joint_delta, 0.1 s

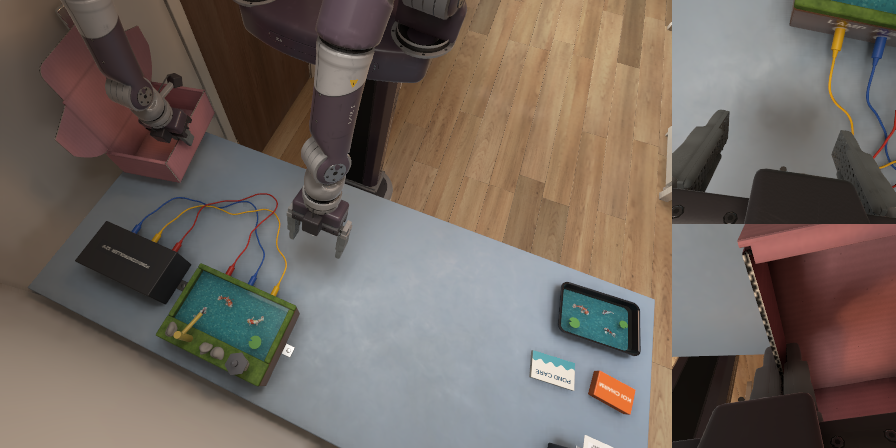R joints 17 45 29 96 -17 23 -12, 341 -302 108, -26 -4 -97, 19 -98 -1, 7. L joints -8 34 34 94 -34 3 41, 479 139 158, 25 0 -97, 0 -100 0, 94. Torso joints 843. Base. Camera 712 283 827, -38 -17 -91, -40 92 0

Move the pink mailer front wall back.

R463488511511449494497494 B500500500
